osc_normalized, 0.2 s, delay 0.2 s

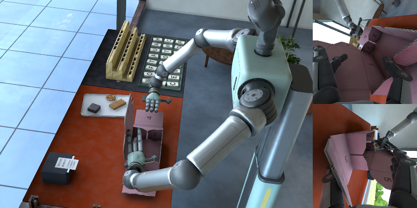R 464 -197 89, -3 96 -28, -2 28 96, 126, tips 0 -76 145, 23 75 146, 0 74 147, -23 75 146. L 482 60 115, -2 -98 -19, -36 18 -91, 85, tips 0 52 145, 23 -97 134, 0 -51 146, -23 -102 130. Base. Camera 367 1333 1344, 4 -80 -60, -99 -11 8

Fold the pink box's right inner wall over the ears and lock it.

[0.008, 0.065, 0.063, 0.066, 0.001, 0.012, -1.00, 0.000, 0.014, 0.011, 0.000, -0.007, 0.004, 0.000, -0.012, 0.000, 0.000, -0.007, 0.004, 0.000, 0.000, 0.000, 0.000, 0.000, 0.000, -0.68, 0.000, 0.000, 0.000, 0.000, 0.000, 0.000, 0.000, 0.000, 0.000, 0.000, 0.000, 0.000, 0.000, 0.000, 0.000]
